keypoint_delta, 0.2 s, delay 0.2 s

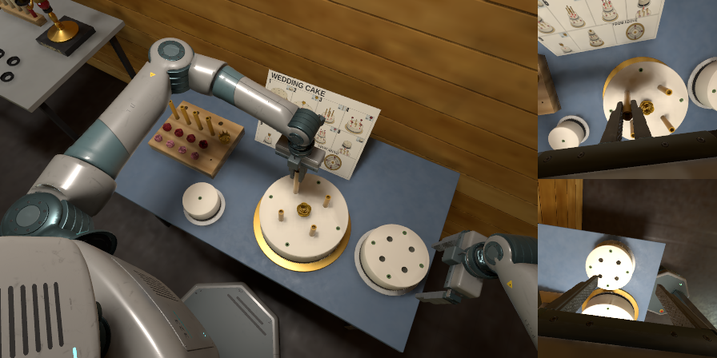R 375 820 142, -12 99 7, -48 0 -88, 128. L 59 878 444, 0 100 0, 88 0 -48, 17. Base. Camera 1116, -3 90 44, 100 3 0

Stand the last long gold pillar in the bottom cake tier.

R500500500 L501560500493500504506500497 B500500500
